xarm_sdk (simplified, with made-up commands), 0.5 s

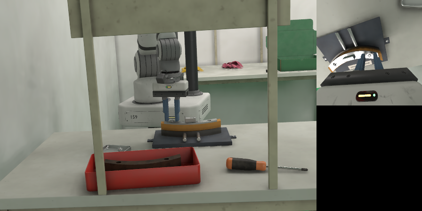R 420 190 926, 0 -1 -100, 4 -100 1, 24. Camera 1737 568 1255, -93 -30 -21, -29 95 -6
arm.set_servo_cartesian([420.2, 190.0, 925.6, 179.6, 0.2, 2.1])
arm.set_gripper_position(184)

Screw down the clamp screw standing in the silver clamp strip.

arm.set_servo_cartesian([420.3, 190.0, 925.8, 179.6, 0.2, 2.0])
arm.set_gripper_position(0)
